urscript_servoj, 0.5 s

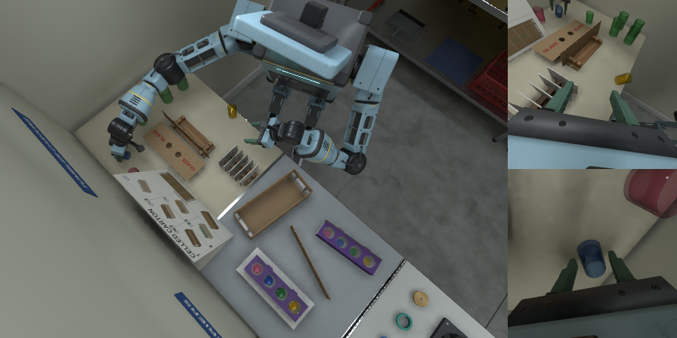R joints 92 52 -63 49 -122 71 -107, 626 -618 854, 24 -29 -93, 95 27 16, 57. L joints 73 15 -53 122 -115 75 -5, 373 -102 987, 1 -80 -60, -100 -2 0, 68. Torso joints 416. Base. Camera 841 103 2054, -29 -12 -95, -38 92 0
servoj([1.6099, 0.9046, -1.0946, 0.8535, -2.1368, 1.2478, -1.8687]) # right
rq_move(123) # right
servoj([1.2694, 0.2561, -0.9267, 2.1287, -2.0088, 1.3005, -0.0911]) # left
rq_move(97) # left
set_torso([0.416])
set_base([0.000, 0.000, 0.0000])

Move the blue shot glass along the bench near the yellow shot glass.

servoj([1.6025, 0.8998, -1.0957, 0.8444, -2.1365, 1.2359, -1.8698]) # right
rq_move(172) # right
set_base([0.000, 0.000, -0.0004])
